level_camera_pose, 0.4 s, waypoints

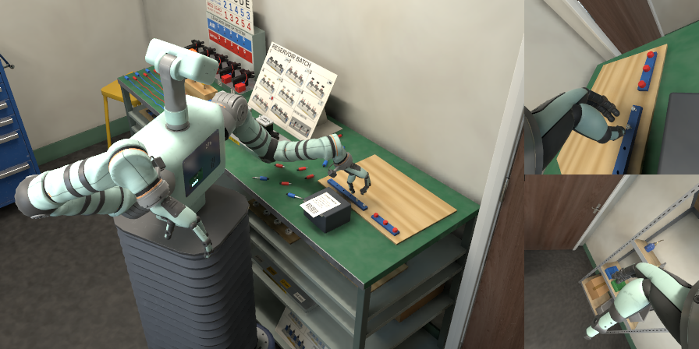R -182 780 810, 0 100 0, 88 0 -47, 81, tips 13 -10 103, 18 89 104, 3 90 105. L 275 1219 1497, 0 100 0, -100 0 2, 17, tips 12 -25 105, 20 -54 105, 6 -54 105. Base. Camera 1284, -3 60 80, 100 4 0
R455695453500600500588500453081t500500500i500500500m500500500 L569805624500600500400500502017t500500500i500500500m500500500 B500500500

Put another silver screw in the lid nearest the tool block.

L569813624i500499500
